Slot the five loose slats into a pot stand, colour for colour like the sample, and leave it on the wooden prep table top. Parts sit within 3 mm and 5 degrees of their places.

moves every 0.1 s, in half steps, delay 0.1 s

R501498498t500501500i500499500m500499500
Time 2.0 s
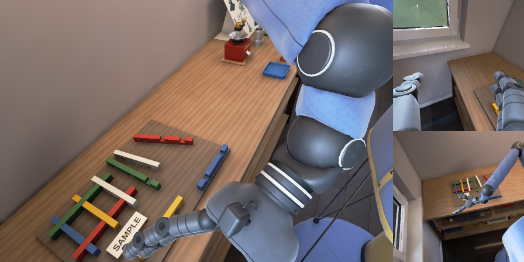C545 R480585259430550449442501581152t500408677i515590678m485590678e510515405

R502498501498502499500t500509500i500491500m500491500
R505498504495504496500t500512500i500488500m500488500
R507500520487508490500t500511499i500489499m500489499
R508500540475518481500t500508499i500490499m500490499
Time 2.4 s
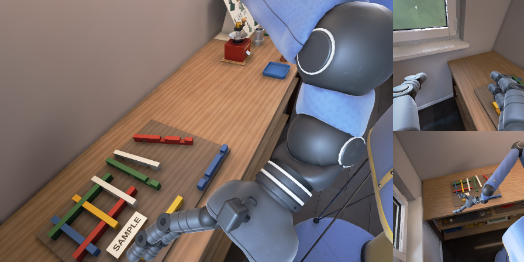C545 R480585261430550449445507583136t500420677i515578678m485578678e510516408

R511498563463526474500t500507500i500489500m500489500
R514496577453532466500t500506500i500488500m500488500
R515498586448536462500t500506500i500488500m500488500
R515500586448538462500t500507500i500488500m500488500
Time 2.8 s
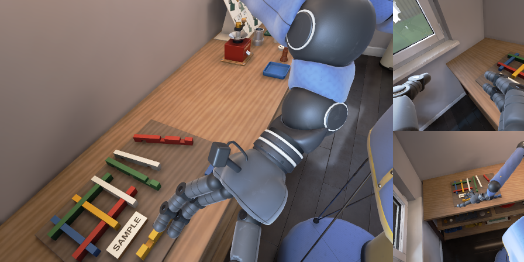C545 R482585275431550449466540585117t500427677i515566678m485566678e512522420

R515504586452540459500t500508500i500488500m500488500e535532596
R513510585453540455500t500508500i500488500m500488500e541522592
R514520583460542449500t500509500i500488500m500488500
R514536583468544440500t500509500i500488500m500488500
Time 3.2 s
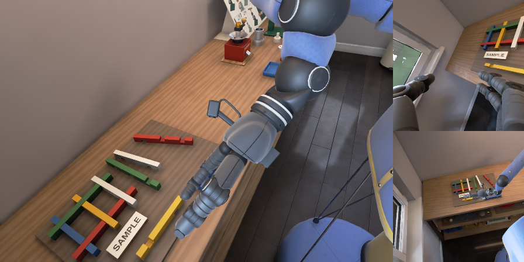C545 R485587294432554450509573568093t500436677i515552678m485552678e519528440

R511548584476548432500t500510500i500488500m500488500
R510554584483554429500t500510500i500488500m500488500
R510558584490558429500t500510500i500488500m500488500
R510560582495562431500t500512500i500488500m500488500e522460515
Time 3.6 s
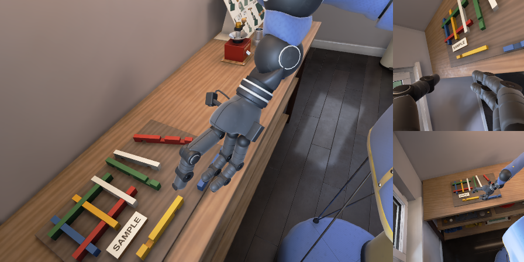C545 R488598313448576462565565540067t500448677i515538678m485538678e526528452

R510562584500566435500t500512500i500495500m500495500e522440504
R510560582505568439500t500512500i500495500m500495500e522418489
R510560582510572442500t500512500i500496500m500496500e517406474
R510558584513574447500i500499500m500499500e514410465
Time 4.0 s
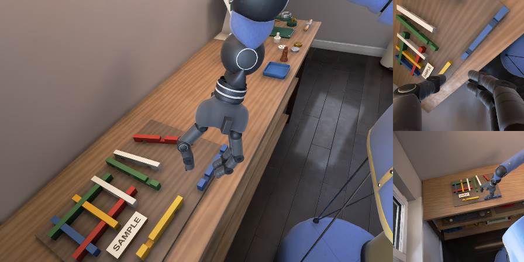C545 R491614335477596484597522491041t500464677i515528678m485528678e532512452

R508550577515568457500t500505499i500495499m500495499e504444469
R506538565515558467500t500504500i500499500m500499500e499460470
R506526545513540479500t500505499i500496499m500496499e500468474
R504512523508522490500t500512497i500492498m500492498e500482485
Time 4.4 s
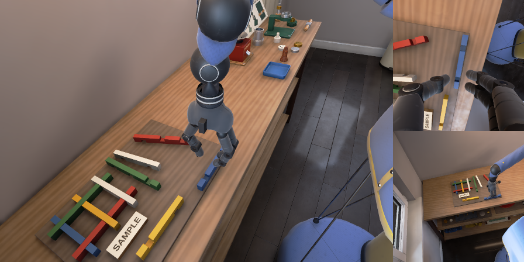C545 R493623348497600497589501454033t500470676i515526678m485526678e533503447

R501502507503510497500t500503500i500498500m500498500
R502500501t500498501i500503501m500503501
hold
hold
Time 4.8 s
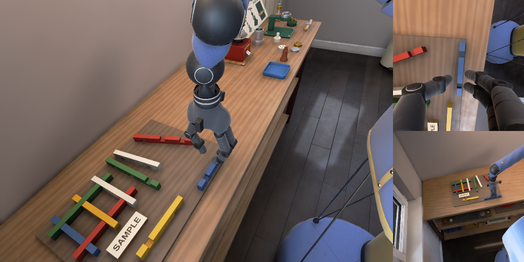C545 R493624351500600499585500448027t500474676i515524678m485524678e533501446

hold
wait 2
R502496494
hold
R501496496
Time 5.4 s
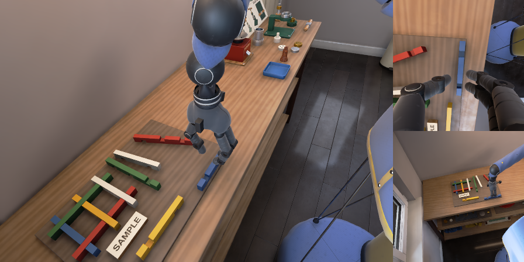C545 R493624350500600500585500448031t500473676i515526678m485526678e533501445

hold
hold
R504518500501500498500
R508538501
R506552500
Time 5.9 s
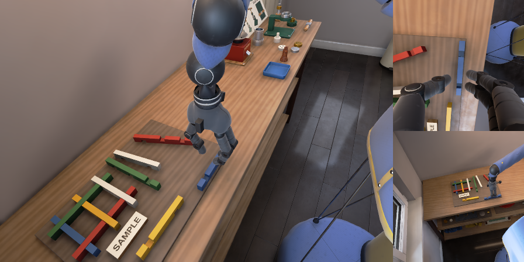C545 R494625350500600500585500448031t500473676i515526678m485526678e532502445

R504552501502500501500
R504544500e486528499
R503530497e491518501
R501514496
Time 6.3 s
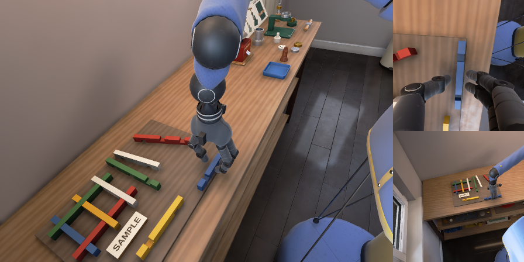C545 R495636351501600501585500448031t500473676i515526678m485526678e529509445

hold
hold
hold
Rt500505500i500495500m500495500
hold
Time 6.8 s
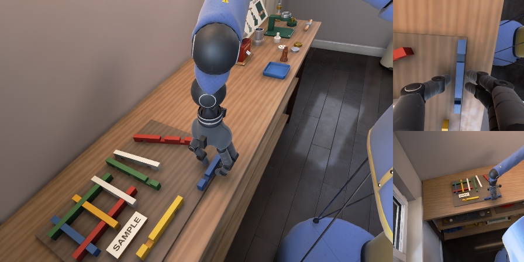C545 R495638351500600501585500448031t500473676i515526678m485526678e528510444

Rt500505500i500495500m500495500
Rt500505500i500495500m500495500
Rt500505500i500495500m500495500
Rt500505500i500495500m500495500
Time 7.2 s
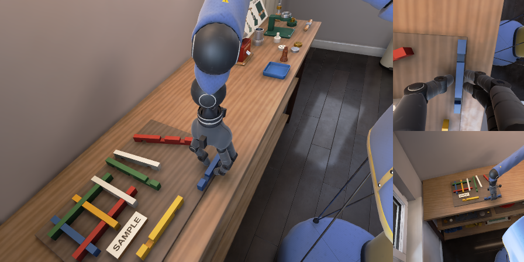C545 R495638351500600501585500448020t500478676i515520678m485520678e528510444

Rt500505500i500495500m500495500
Rt500503499i500498499m500498499
Rt500509496i500493497m500493497
Rt500516492i500487494m500487494
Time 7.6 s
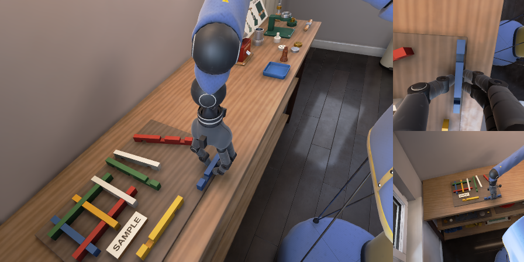C545 R495638351500600501585500448012t500482677i515517678m485517678e528510444

Rt500518491i500485494m500485494
Rt500518492
hold
hold
R501486498
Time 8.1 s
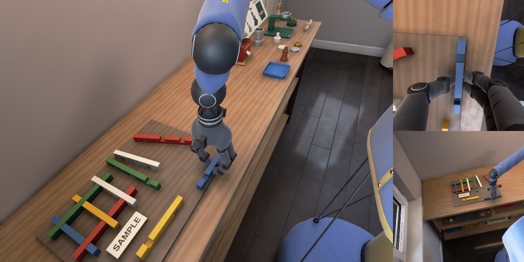C545 R495638351500600501585500448010t500484676i515516678m485516678e528510444

R501470498
R501452498
R501442503500498500500
R497456523500492500500
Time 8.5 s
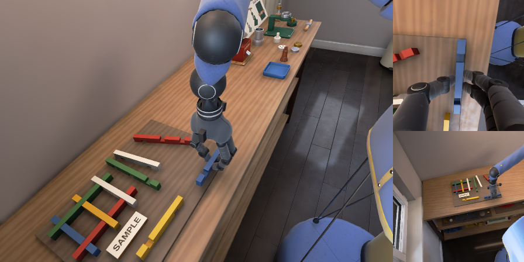C545 R495631351500600500585500448010t500484676i515516678m485516678e530507445

R491478548501486498500e532484534
R485492585501476498500e545490555
R479496612501466498500e556496570
R478496629501462498500e563500575
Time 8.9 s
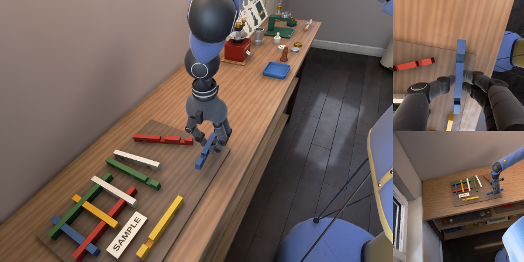C545 R491627369501600500593499464010t500484676i515516678m485516678e541502457

R479496634501460496500e563500568
R476496635503460499500e562500561
R476498635503460499500e559500556
R477502627503462499500e552502549
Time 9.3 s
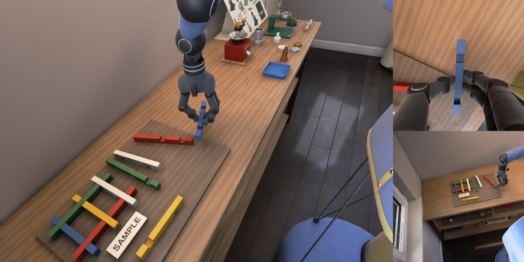C545 R486627398503600501600497493010t500484676i515516678m485516678e554501471

R479510617503464499500e539508537
R485526591503472499500e523518529
R490538558503482499500e506524517
R496544526502490501500e493526508
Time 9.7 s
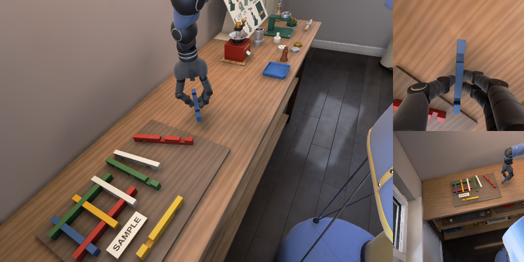C545 R483631417504600501599496513010t500484676i515516678m485516678e560503477

R500540506502496501500
R501526498
R501514498
hold
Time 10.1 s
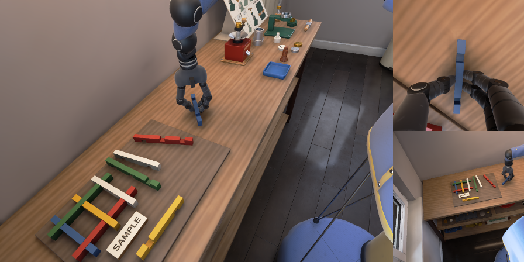C545 R482639420504600502599496516010t500484676i515516678m485516678e559508478

hold
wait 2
R501498496
R501502496
R501506498
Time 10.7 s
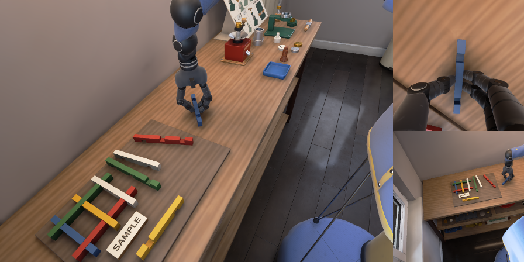C545 R482640420504600502599496516010t500484676i515516678m485516678e559508478

R501508498
R501510498
R501510498
R501496498
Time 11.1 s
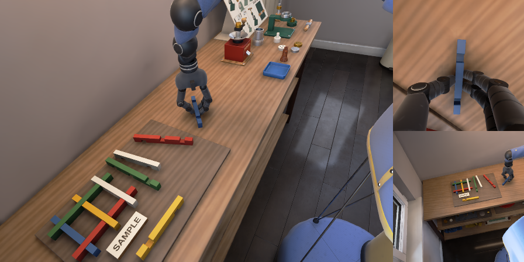C545 R482641420504600502599496516010t500484675i515516678m485516678e558509478

hold
hold
R501498496
hold
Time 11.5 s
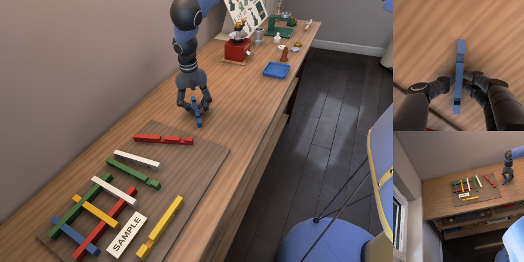C545 R482641420504600502599496516010t500484676i515516678m485516678e558509478

Rt500516493i500485494m500485494
Rt500515494i500486495m500486495
Rt500507498i500494498m500494498
Rt500499500i500501500m500501500
Rt500498500i500502500m500502500
Rt500497500i500503500m500503500
Rt500497500i500504500m500504500
Rt500493500i500507500m500507500
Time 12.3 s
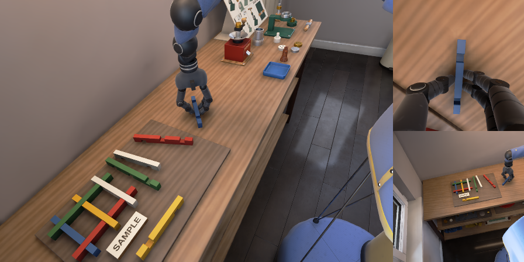C545 R482641420504600502599496516016t500480676i515519678m485519678e558509478

Rt500493500
hold
Rm500502500
Ri500501500
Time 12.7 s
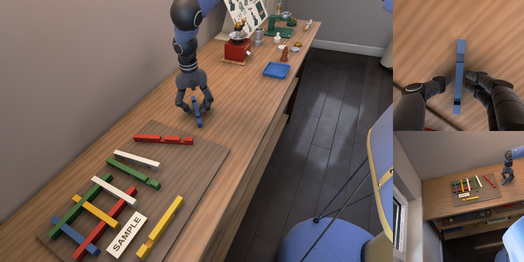C545 R482641420504600502599496516030t500473676i515526678m485526678e558509478

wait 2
R501484498
R501468498t500499500
R501446496
R499432493500496500500
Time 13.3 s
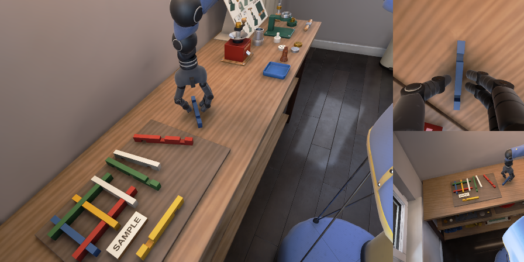C545 R482635420504600502599496516031t500473676i515526678m485526678e560506478

R486442481500484500500
R470464467500470500500e475476466
R449484445498452499500e452480448
R431494429497436501500
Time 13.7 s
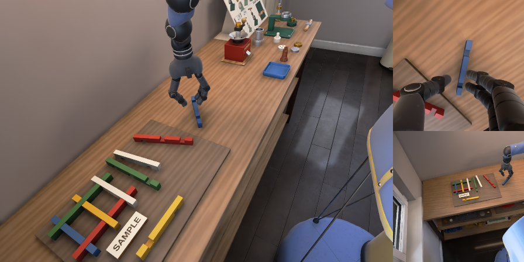C545 R478627415503600502595496531031t500472676i515526678m485526678e559501474

R424498420499426502500
R423498417499422502500
R421498417499420504500e433490415
R422498419499422504500e440490413
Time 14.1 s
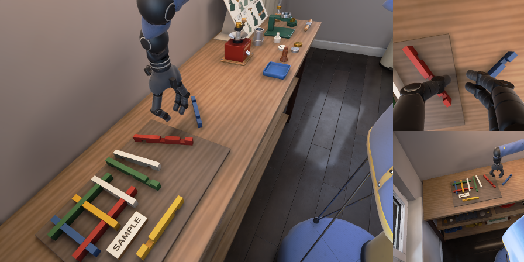C545 R459627396502600501558498581031t500472676i515526678m485526678e540497453

R434500428499432504500e447496423
R446506442499446504500
R467508465499466502500
R483506483499482502500
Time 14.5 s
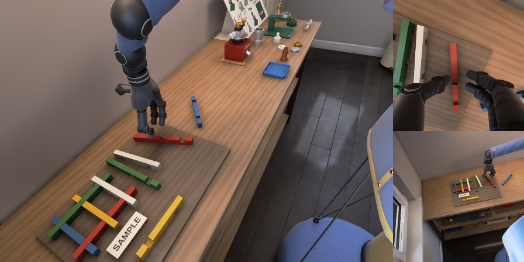C545 R447628384501600501522499597031t500472676i515526678m485526678e532496441

R496500494
hold
hold
R500498496
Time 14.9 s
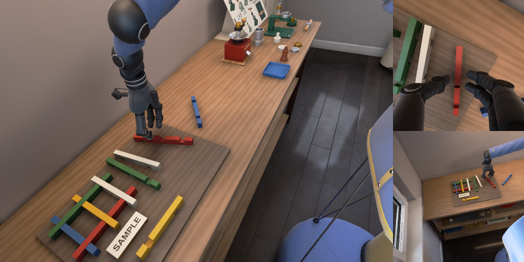C545 R446629383500600500518500598031t500472676i515526678m485526678e531496438

hold
hold
R503508497
R504520495
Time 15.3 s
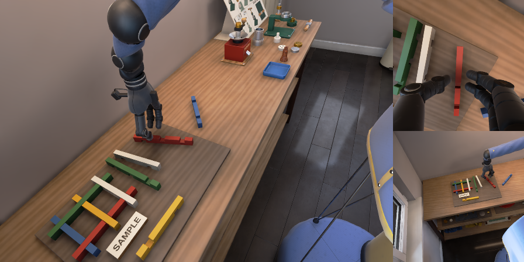C545 R446630383500600500518500598031t500472676i515526678m485526678e530497438

R504530495500498500500
R504532495
R504526495
R501518496
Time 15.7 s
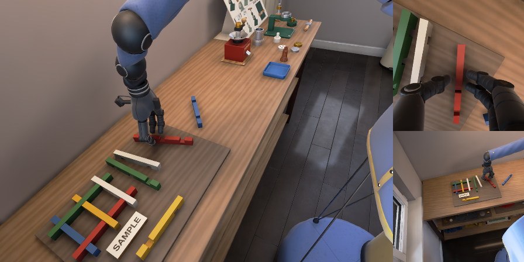C545 R447636383500600500517500599031t500472676i515526678m485526678e529500439

hold
hold
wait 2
R501498498t500503500i500496500m500496500
Rt500504500i500495500m500495500
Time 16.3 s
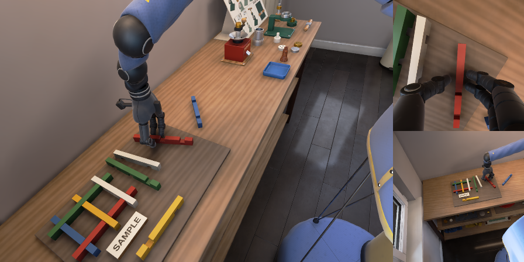C545 R447638383500600500517500599031t500472676i515526678m485526678e528502439

Ri500495500
Rt500504500i500495500m500495500
Rt500504500i500495500m500495500
Rt500504500i500495500m500495500
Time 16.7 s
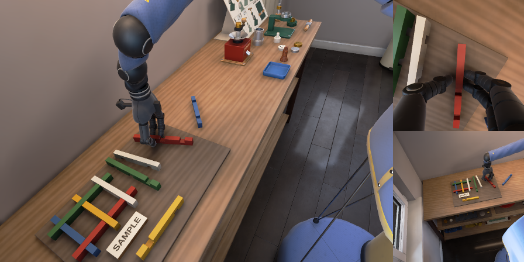C545 R446638383500600500517500599020t500477676i515520678m485520678e528502439

Rt500504500i500495500m500495500
Rt500504500i500495500m500495500
Rt500499500i500498500m500500499
Rt500506498i500495498m500495498
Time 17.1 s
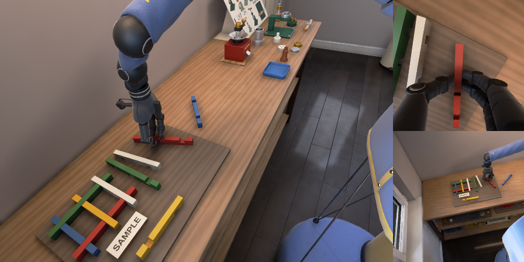C545 R446638383500600500517500599013t500480677i515516679m485516679e528502439

Rt500513495i500490496m500490496
Rt500519492i500486494m500486495
hold
Rt500518492i500485494m500485494
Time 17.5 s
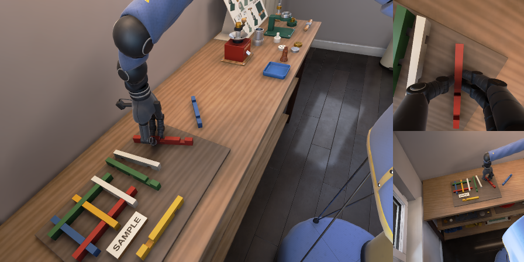C545 R446638383500600500517500599011t500482676i515515678m485515678e528502439

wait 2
R501486498
R503470499
R503450497
R509440499
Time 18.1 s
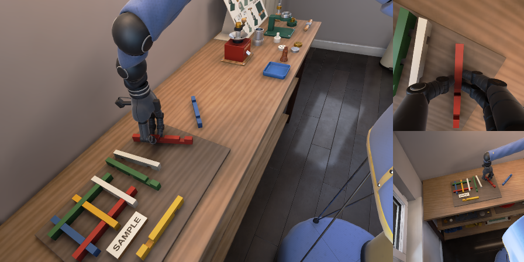C545 R447636383500600500517500599010t500482676i515514678m485515678e529500439

R524456510500496500500
R546480525502492501500
R576494541503486499500e546476546
R599496553503482499500e562474561
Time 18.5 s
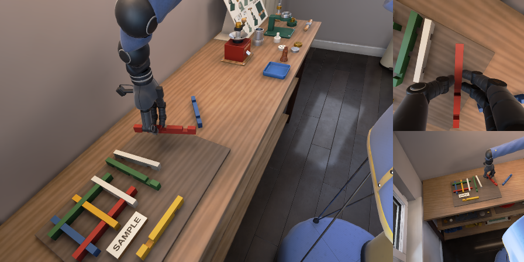C545 R452627386499600501514499599010t500482676i515514678m485515678e535494443

R615496561503478499500e573476575
R620498565503478499500e579480577
R617502562503478497500e578486570
R607510556503480497500
